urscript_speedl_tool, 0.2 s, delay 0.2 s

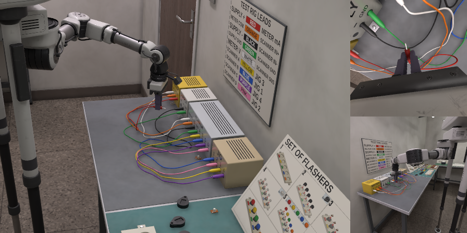R -27 864 1691, 1 100 0, -23 0 -97, 10. Base. Camera 946, 2 47 88, 100 -5 0

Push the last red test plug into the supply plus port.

speedl(in_tool([0.046, -0.142, 0.037, 0.02, 0.03, -0.71]), a=5)
rq_move(255)
set_base([0.000, 0.000, 0.00])
